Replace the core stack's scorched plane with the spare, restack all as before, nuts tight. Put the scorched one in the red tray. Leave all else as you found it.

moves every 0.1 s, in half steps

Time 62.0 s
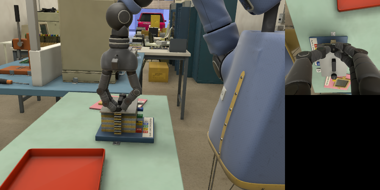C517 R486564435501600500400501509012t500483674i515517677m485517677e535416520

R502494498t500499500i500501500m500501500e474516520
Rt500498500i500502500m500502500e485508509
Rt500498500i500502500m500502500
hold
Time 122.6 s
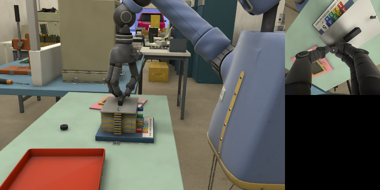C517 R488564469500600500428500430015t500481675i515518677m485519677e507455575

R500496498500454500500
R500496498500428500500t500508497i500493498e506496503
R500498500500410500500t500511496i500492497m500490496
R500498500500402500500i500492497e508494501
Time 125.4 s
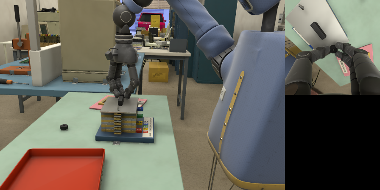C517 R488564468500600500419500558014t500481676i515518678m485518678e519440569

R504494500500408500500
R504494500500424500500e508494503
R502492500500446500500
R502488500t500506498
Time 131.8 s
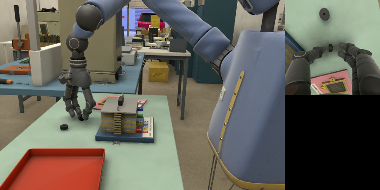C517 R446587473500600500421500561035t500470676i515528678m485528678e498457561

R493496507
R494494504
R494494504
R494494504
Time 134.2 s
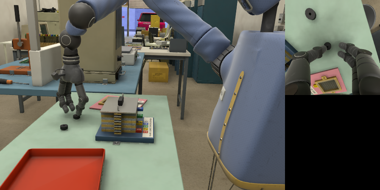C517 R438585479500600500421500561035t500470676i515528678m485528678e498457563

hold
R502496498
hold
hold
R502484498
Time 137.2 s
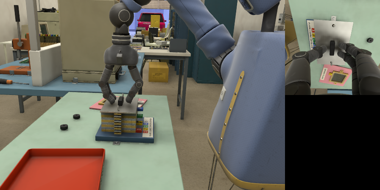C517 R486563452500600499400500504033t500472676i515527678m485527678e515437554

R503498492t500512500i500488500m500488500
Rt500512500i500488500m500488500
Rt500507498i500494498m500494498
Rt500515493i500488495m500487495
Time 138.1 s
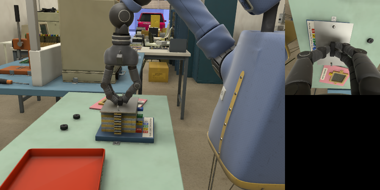C517 R486563451500600500400500504009t500484675i515515677m485515677e514436552

R502478498
R502466498
R504456496
R507448487
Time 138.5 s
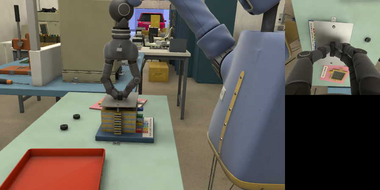C517 R486558451500600500400500504009t500484675i515515677m485515677e517434553

R512450473
R521468442e502484456
R533490413e486488429
R541506392e474494410
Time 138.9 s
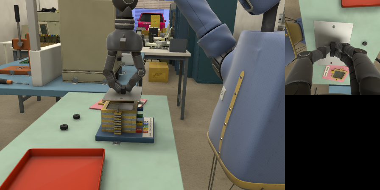C517 R490551441500600500400500504009t500484675i515515677m485515677e518431545

R542510384e472498404
R544510384e473502400
R544510384e477506400
R543510388e482508401
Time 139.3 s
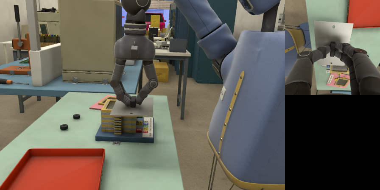C517 R499554417500600501400500504009t500484675i515515677m485515677e514430522

R539510396e484508409
R531514421e484510429
R522520448e484514453
R510528473498502500500e482518473
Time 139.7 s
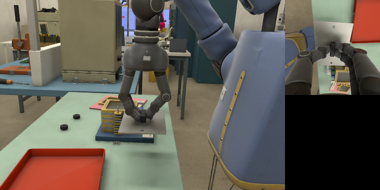C517 R505558400500600501400500504009t500484675i515515677m485515677e511431506

R505532486e479520484
R503536494e477520488
R504540498e477520488
R502542498e477522488
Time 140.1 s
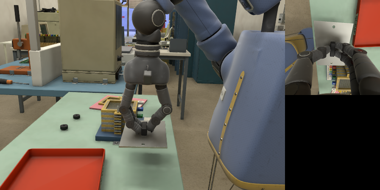C517 R506566398500600500400500505009t500484675i515515677m485515677e507435502

R502544498e477524488
R502542498e477522488
R502542500e477522486
R502542500e477522486
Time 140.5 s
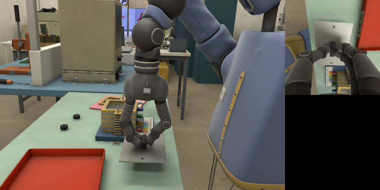C517 R506575398500600500400500505009t500484675i515515677m485515677e503440499

R502542500e479524486
R502534498e481522488
R502526498e485516491
R502512498
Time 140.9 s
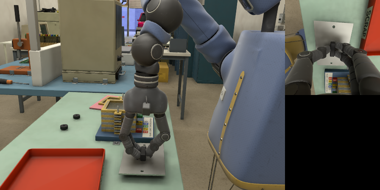C517 R506583398500600500400500505009t500484675i515515677m485515677e499444496

R502502500
hold
hold
R502506498500498500500
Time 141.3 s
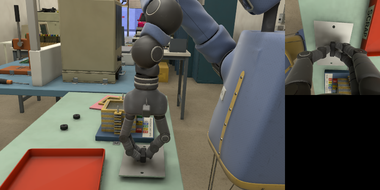C517 R506584398500600500400500505009t500484675i515515677m485515677e499444496

R500514498
R500516498
R502510498
R504504498
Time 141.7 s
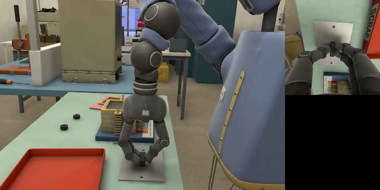C517 R506587398500600500400500504009t500484675i515515677m485515677e497446495

hold
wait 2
Rt500514495i500489496m500488496
Rt500500501i500499500m500499500
Rt500499500i500501500m500501500
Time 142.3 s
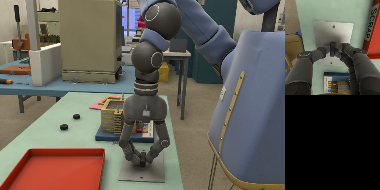C517 R506587398500600500400500504010t500483676i515516677m485516678e497446495

Rt500498499i500503500m500503500
Rt500497499i500503500m500503500
Rt500492500i500509500m500509500
Rt500490501i500509500m500509500
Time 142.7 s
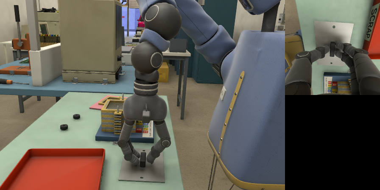C517 R506587398500600500400500504019t500478675i515520678m485520678e497446495

Rt500493501
hold
hold
hold
hold
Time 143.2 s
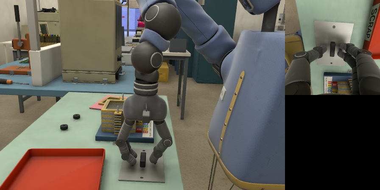C517 R506587398500600500400500504033t500472676i515527678m485527678e497446495

R502484500
R502468500t500495500i500505500m500505500
R502456498t500487500i500513500m500513500
R502450498t500479500i500521500m500521500
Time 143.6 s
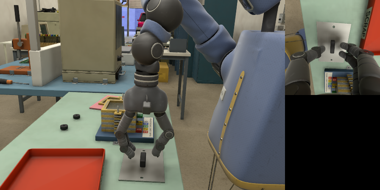C517 R506581398500600500400500504050t500463677i515535678m485535678e499443497

R502448498t500475500i500525500m500525500
R502446498t500474500i500527500m500527500
R502448500t500473500i500527500m500527500e525476516
R502448500i500519500m500519500e525476516
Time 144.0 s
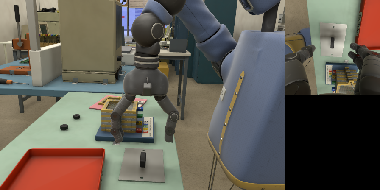C517 R506570398500600500400500504116t500430677i515568678m485568679e504438501

R502446498e523478516
R502446498e521480516
R498452504e520482518
R497462512e516486521
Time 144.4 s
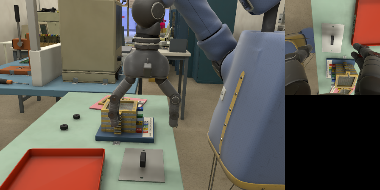C517 R505560399500600500400500504127t500424677i515574678m485574678e509433505

R494472523e510490527
R490480529e507492534
R487488537e503496540
R486494543e502500544
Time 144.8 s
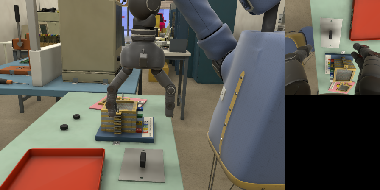C517 R503556406500600499400500504127t500424677i515574678m485574678e512431512

R484496548e500500546
R484496548e502500544
R484496546e502500544
R484498546e504502544
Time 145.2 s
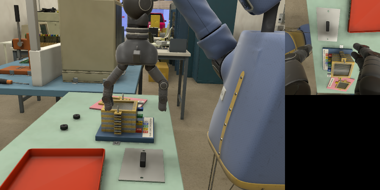C517 R499556416500600499400500504127t500424677i515574678m485574678e512431522

R484496546e504502544
R484496548e504502544
R484496548e506502542
R482496546e508502542
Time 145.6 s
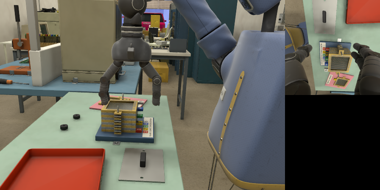C517 R495556427500600499400500504127t500424677i515574678m485574678e513431531

R484496546e508502542
R484494546e508502544
R484496546e508504542
R484496546e510504541
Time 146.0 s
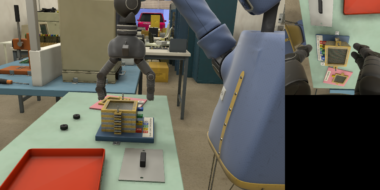C517 R491555437500600499400500504127t500424677i515574678m485574678e515432540

R484496546e510504541
R484496546e510504541
R486498543e507506538
R485502541e505508534
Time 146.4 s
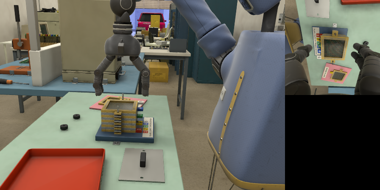C517 R487555446500600499400500504127t500424677i515574678m485574678e518433549

R489512533e498510526
R492522523e491512517
R497534512e482516506
R500542504e476520500
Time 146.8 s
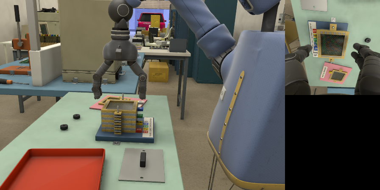C517 R486561451500600500400500504127t500424677i515574678m485574678e516435553

R502546500e472522496
R502546498e471522494
R502538498500500500500e476518496
R502526498
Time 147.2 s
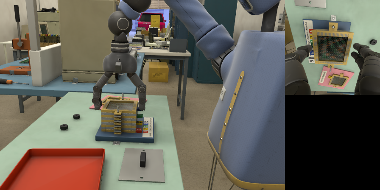C517 R486569451500600500400500504127t500424677i515574678m485574678e511439551

R502512498
R502506498
hold
hold
hold
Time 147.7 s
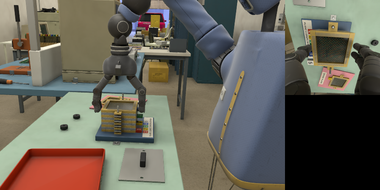C517 R486571451500600500400500504127t500424677i515574678m485574678e510440551

R506496497t500511500i500492500m500493500
R508496495t500514500i500489500m500489500
Ri500489500m500489500
R504498498t500496500i500501500m500501500
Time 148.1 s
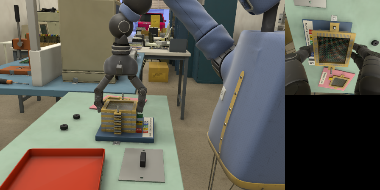C517 R486571451500600500400500504110t500434677i515566678m485566678e510439551

Rt500506501i500493501m500494501
Rt500521501i500483501m500484501
Rt500532499i500475500m500475500
Ri500476500
R502496498t500533497i500472499m500473499
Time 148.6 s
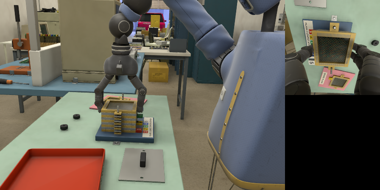C517 R486571451500600500400500504107t500435677i515564679m485564679e510439551

R502480498
R502462498m500473499
R504446498t500533497
R500438498500502500500
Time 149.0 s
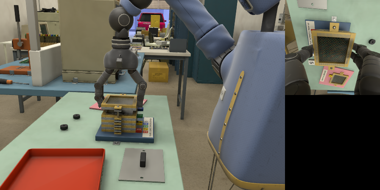C517 R486565451500600499400500504106t500435677i515564678m485564679e513437552

R490436501500508500500e533478507
R474446504502512500500
R441466513502516500500
R409486520500520500500
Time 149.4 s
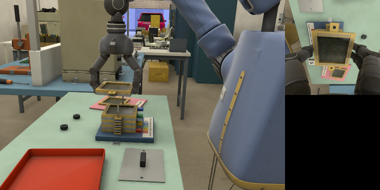C517 R480554452500600500401500511106t500435677i515564678m485564679e518434553

R388500528500522500500
R382504528500522500500e473518486
R382502526502522502500
R390502525502520504500
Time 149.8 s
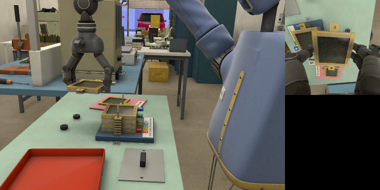C517 R456555458502600499404502527106t500435677i515564678m485564679e512438551

R411508520500518504500
R435516516500514502500
R463524509
R482528504
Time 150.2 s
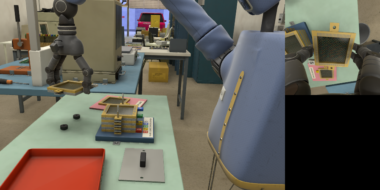C517 R441559462501600499407502536106t500435677i515564678m485564679e506442549

R494534499
R500540498
R502544498
R502544498
